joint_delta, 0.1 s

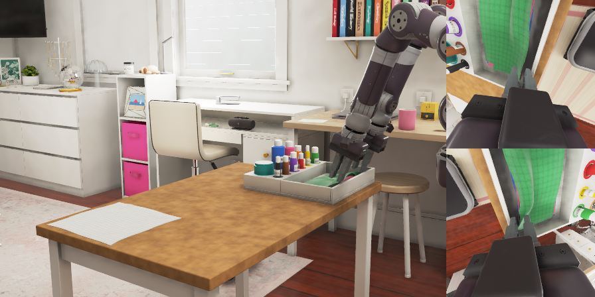R joints -18 13 42 103 -58 7 -15, 438 -91 66, 33 0 -94, 94 -1 33, 16. L joints -21 9 48 97 -46 10 -25, 439 72 69, 34 0 -94, -94 1 -34, 16. Torso joints 589. Base. Camera -238 1549 465, 59 -79 -19, -80 -59 -2

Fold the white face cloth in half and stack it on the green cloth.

R499512452539524501483500 L500501473528517499483500 B500500500
